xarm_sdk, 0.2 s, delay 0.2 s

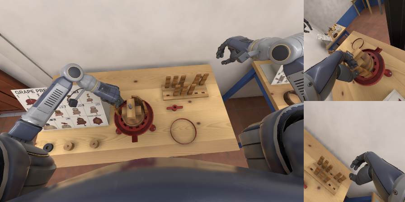R 467 -341 408, 17 4 -98, 96 20 17, 16, tips 15 31 124, 24 63 125, 6 62 125, -10 40 66, -22 39 59. L 371 153 239, -1 -3 -100, 26 97 -3, 5, tips 15 -37 124, 24 -56 125, 6 -57 125, -10 -42 56, -22 -41 51. Base. Head -5 65. Camera 94 -6 844, 42 -4 -91, -9 -100 0
right.set_servo_cartesian([467.1, -341.3, 408.0, 170.0, -0.2, 101.8])
right.set_gripper_position(143)
right.move_thumb(15.0, 31.4, 124.0)
right.move_index(24.1, 62.5, 125.4)
right.move_middle(6.4, 62.5, 125.2)
right.move_ring(-9.8, 40.4, 66.0)
right.move_little(-21.7, 39.4, 59.1)
left.set_servo_cartesian([371.4, 152.7, 239.3, -178.4, -0.2, 164.9])
left.set_gripper_position(42)
left.move_thumb(15.1, -36.9, 124.0)
left.move_index(23.8, -56.3, 125.3)
left.move_middle(6.2, -57.0, 124.9)
left.move_ring(-10.1, -42.2, 56.1)
left.move_little(-21.8, -41.4, 51.3)
base.move(0.0, 0.0, 0.0)
head.move(-5.1, 65.0)

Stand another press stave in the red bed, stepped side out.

right.set_servo_cartesian([467.0, -341.4, 408.1, 170.0, -0.2, 101.8])
right.set_gripper_position(145)
right.move_thumb(15.2, 31.9, 124.1)
right.move_index(24.1, 62.1, 125.4)
right.move_middle(6.4, 62.6, 125.2)
right.move_ring(-9.8, 40.4, 66.1)
right.move_little(-21.3, 39.5, 58.3)
left.set_servo_cartesian([370.4, 149.2, 236.9, -178.5, 0.0, 165.0])
left.set_gripper_position(0)
left.move_thumb(17.1, -56.4, 116.4)
left.move_index(21.8, -46.5, 121.5)
left.move_middle(5.6, -48.4, 121.0)
left.move_ring(-10.2, -42.8, 56.0)
left.move_little(-21.1, -40.6, 52.1)
